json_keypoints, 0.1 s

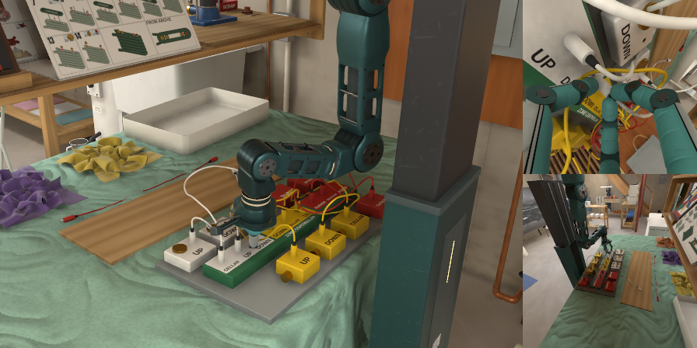R 235 124 886, 46 -57 -68, 41 -55 73, 12, tips 0 -23 153, 9 5 149, -9 5 150. Base. Camera -465 1075 1549, 53 -74 -42, -81 -59 2
{"arm": {"points": [179.3, 191.8, 968.0, 228.0, 132.7, 874.2, 241.1, 114.9, 897.7], "thumb": [0.0, -23.1, 152.6], "index": [8.5, 4.9, 149.5], "middle": [-9.0, 5.2, 149.6]}, "base": [0.0, 0.0, 0.000]}

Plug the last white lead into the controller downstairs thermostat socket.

{"arm": {"points": [179.1, 188.7, 961.5, 230.4, 125.9, 872.5, 238.5, 114.9, 887.1], "thumb": [0.0, -23.2, 152.6], "index": [-4.0, -1.8, 141.2], "middle": [2.4, 0.0, 142.6]}, "base": [-0.1, 0.0, 0.000]}
